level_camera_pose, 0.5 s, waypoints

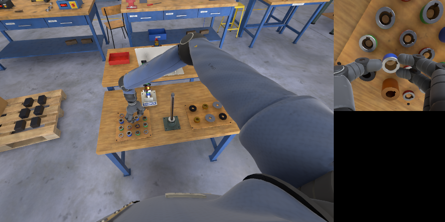R -231 904 622, -1 100 0, -72 0 -70, 27, tips 0 -25 158, 15 25 159, -15 24 160. Base. Head -11 52. Camera 930, 0 80 61, 100 0 0
R442726405499600500428500430027t500500500i500500500m500500500 B500500500 E500500

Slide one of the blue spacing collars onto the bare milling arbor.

R456703405499600500433499426012t500505498i500495499m500496499
